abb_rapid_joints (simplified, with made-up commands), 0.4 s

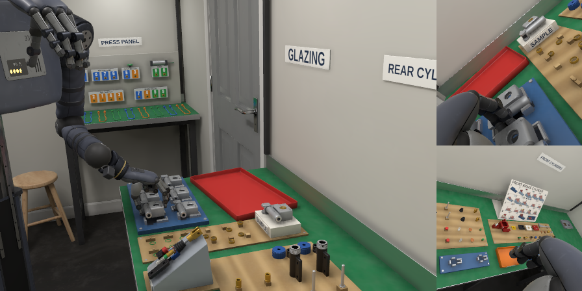R joints 98 59 -66 126 78 -97 63, 461 -217 511, 0 0 -100, 100 0 0, 96, tips 15 -12 123, 21 106 124, 4 106 125, -13 107 122, -28 104 102. L joints -24 12 -30 115 -50 -77 81, 333 205 48, 16 14 -98, -73 -65 -21, 50, tips 15 -11 125, 24 -76 126, 6 -76 126, -10 -43 56, -22 -42 51. Torso joints 874. Base. Camera 1046 -774 566, -43 86 -27, 90 44 -3
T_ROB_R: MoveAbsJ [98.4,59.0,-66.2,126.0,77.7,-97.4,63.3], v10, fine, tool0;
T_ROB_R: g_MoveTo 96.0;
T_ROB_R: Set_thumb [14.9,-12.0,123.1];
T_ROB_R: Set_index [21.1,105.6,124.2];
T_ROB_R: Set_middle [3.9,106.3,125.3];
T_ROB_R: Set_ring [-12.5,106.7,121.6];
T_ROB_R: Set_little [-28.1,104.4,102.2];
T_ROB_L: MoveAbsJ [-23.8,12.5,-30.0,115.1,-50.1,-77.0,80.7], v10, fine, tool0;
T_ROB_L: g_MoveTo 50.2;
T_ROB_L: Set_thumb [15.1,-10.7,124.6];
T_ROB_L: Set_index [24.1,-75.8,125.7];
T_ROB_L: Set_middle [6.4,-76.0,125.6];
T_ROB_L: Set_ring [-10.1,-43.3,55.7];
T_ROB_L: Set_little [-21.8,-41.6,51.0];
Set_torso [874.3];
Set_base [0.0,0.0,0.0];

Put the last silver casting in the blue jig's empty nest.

T_ROB_R: MoveAbsJ [98.4,59.0,-66.1,126.1,77.7,-97.4,63.3], v10, fine, tool0;
T_ROB_L: MoveAbsJ [-23.3,12.3,-29.6,114.4,-49.3,-76.6,80.6], v20, fine, tool0;
T_ROB_L: g_MoveTo 35.2;
T_ROB_L: Set_thumb [17.1,-41.5,118.5];
T_ROB_L: Set_index [22.1,-61.0,123.3];
T_ROB_L: Set_middle [6.1,-60.4,121.2];
T_ROB_L: Set_ring [-10.2,-43.6,55.5];
T_ROB_L: Set_little [-21.4,-41.6,51.0];
